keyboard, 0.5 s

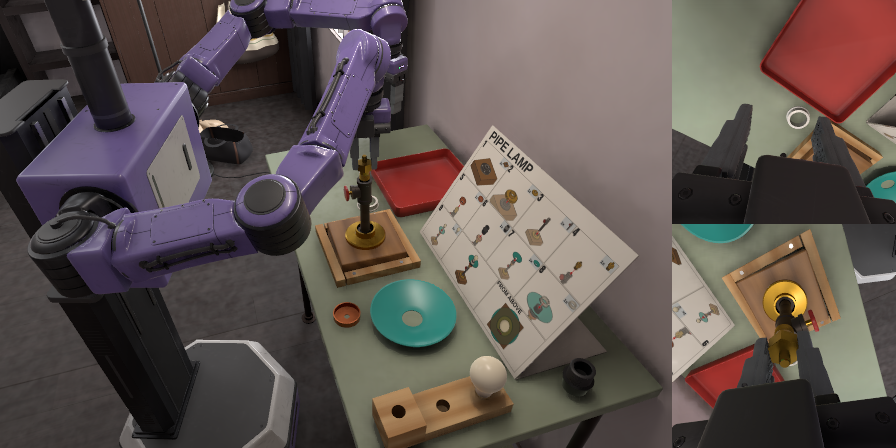R 30 524 803, 0 100 -1, -100 0 -1, 26. L 97 554 1107, 0 100 0, 65 0 -76, 59. Base. Camera 1545, -3 65 76, 100 5 0

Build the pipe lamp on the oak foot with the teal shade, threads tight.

R> f3 w14 x25
